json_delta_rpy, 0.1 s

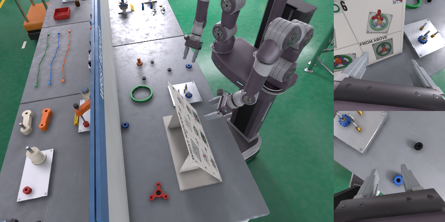R 195 -318 95, 44 18 -88, 39 -92 0, 54. L 356 93 112, 44 -56 -71, -78 -62 1, 94. Base. Camera 873 603 974, -30 -56 -77, -85 52 -4

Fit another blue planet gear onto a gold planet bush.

{"right": {"position": {"x": -2.6, "y": -4.9, "z": -10.8}, "rotation": {"roll": 0.7, "pitch": -0.8, "yaw": -2.0}}, "left": {"position": {"x": -0.1, "y": -0.5, "z": 0.1}}}
